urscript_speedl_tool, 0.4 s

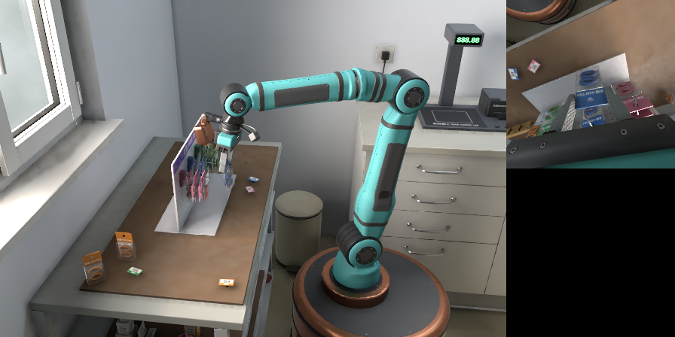R -97 744 1403, -17 99 1, -28 -3 -96, 49. Camera 1768, -1 48 88, 100 1 0

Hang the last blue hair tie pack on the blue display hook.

speedl(in_tool([-0.018, -0.036, 0.021, 0.00, -0.21, -0.20]), a=5)
rq_move(147)
